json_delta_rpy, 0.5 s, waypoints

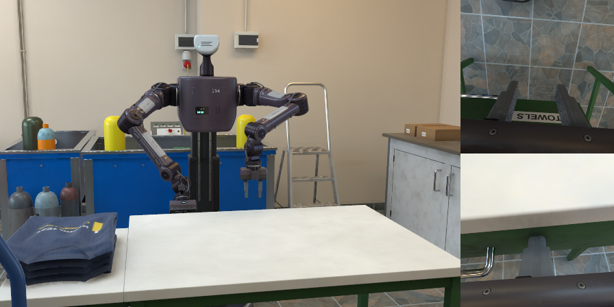R 573 -155 733, 70 0 -71, 1 -100 0, 0. L 451 157 832, 0 0 -100, 0 100 0, 48. Base. Camera 2492 -287 1349, -97 16 -16, 16 99 0

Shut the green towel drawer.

{"right": {"position": {"x": 5.9, "y": -1.0, "z": 0.0}, "rotation": {"roll": 0.0, "pitch": 0.7, "yaw": -0.2}}, "left": {"position": {"x": -0.1, "y": 0.7, "z": -0.4}, "rotation": {"roll": 0.0, "pitch": 0.1, "yaw": 0.0}}, "base": {"forward": 0.3, "left": -0.2, "turn_left": 0.0}}
